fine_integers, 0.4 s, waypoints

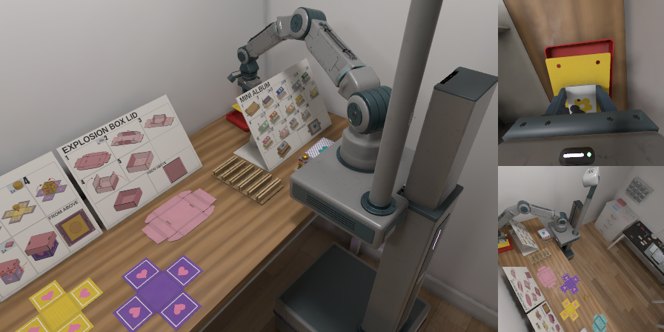R 698 -142 84, 0 0 -100, 100 -10 0, 55. Base. Camera -362 856 924, 57 -52 -63, -70 -71 -5
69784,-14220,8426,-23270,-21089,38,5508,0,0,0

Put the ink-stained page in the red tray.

69676,-14191,7239,-23286,-21100,18,4951,-10,0,-2
